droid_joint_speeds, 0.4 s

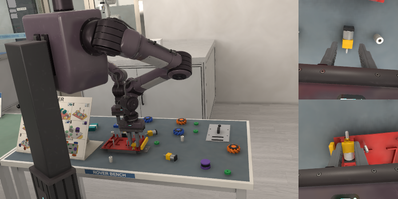R joints 63 15 -112 98 -64 -30 144, 289 -17 853, 0 0 -100, -47 88 0, 23. L joints 78 35 -125 95 -48 -13 1, 399 181 851, 0 0 -100, -54 84 0, 44. Torso joints 886. Base. Camera -490 -967 1482, 65 69 -32, 70 -71 -9

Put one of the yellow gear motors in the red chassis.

[0.00, 0.00, 0.00, 0.00, 0.00, 0.00, 0.00, 1.00, -0.14, -0.08, -0.02, -0.18, 0.11, 0.00, -0.07, 0.60, 0.000, 0.000, 0.000, 0.000]
